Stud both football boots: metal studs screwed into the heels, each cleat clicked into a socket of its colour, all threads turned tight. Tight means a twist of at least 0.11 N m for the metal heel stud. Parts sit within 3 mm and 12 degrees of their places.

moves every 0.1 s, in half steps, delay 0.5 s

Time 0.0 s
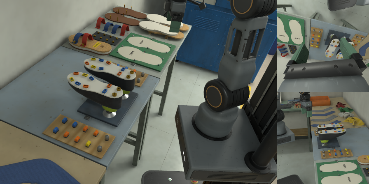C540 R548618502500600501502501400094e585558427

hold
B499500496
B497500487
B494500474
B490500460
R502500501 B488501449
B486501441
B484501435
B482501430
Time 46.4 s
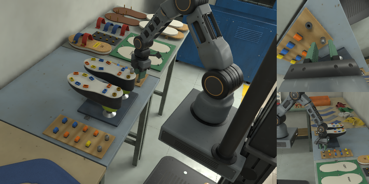C540 R521698515500600500561500421032e554580477

R500500500
hold
hold
hold
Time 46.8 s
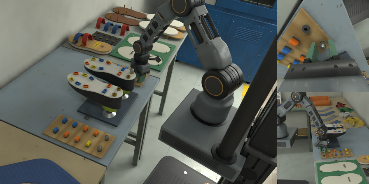C540 R521704515500600500561500421032e552583479

R500498500
R500484500
R500466500
R500442498500492500500
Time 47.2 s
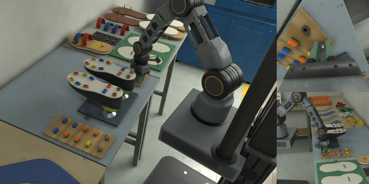C540 R521704515500600500561500421018e551584480

R499420494500480500500
R495402487500466500500
R491394480500454500500
R488396468500446500500
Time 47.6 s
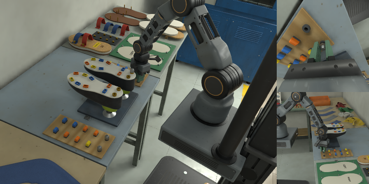C540 R520702515500600500561500421017e552583479

R483402455498442500500
R477414440498440499500
R472428427500440498500
R466446414500444500500
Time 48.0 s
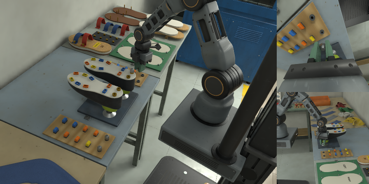C540 R520686513499600500572501431017e558573471

R465466406498450500500
R466496412498460500500
R471520423498470500500
R482530451498484500500
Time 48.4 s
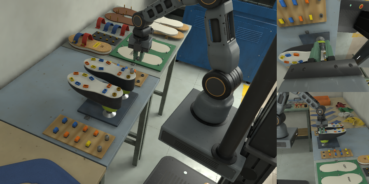C540 R515662501500600500597500474017e567564457

R492528477
R498520492
R498510499
hold
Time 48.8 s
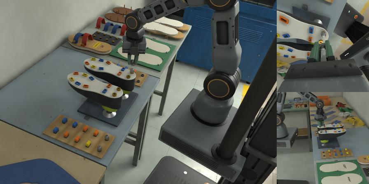C540 R508657482500600500600500509017e570561448

hold
hold
hold
hold
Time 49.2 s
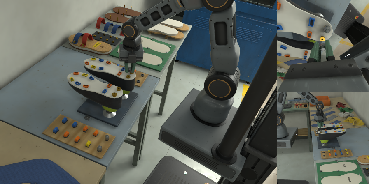C540 R506662477500600500599500513017e567562447

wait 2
R500510500
R500520500502500500500
R500522500
R500518500
R500514500
R500512500
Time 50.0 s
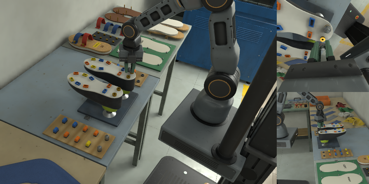C540 R506662477500600500599500513017e567562447

R500508500
R500506500
R500504500
R500504500
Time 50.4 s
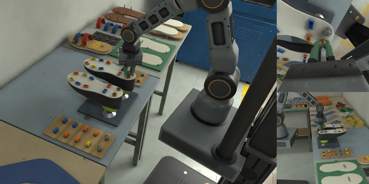C540 R506667477500600501599500513017e565563448

hold
hold
R500502500500518500500
R500502500500538500500
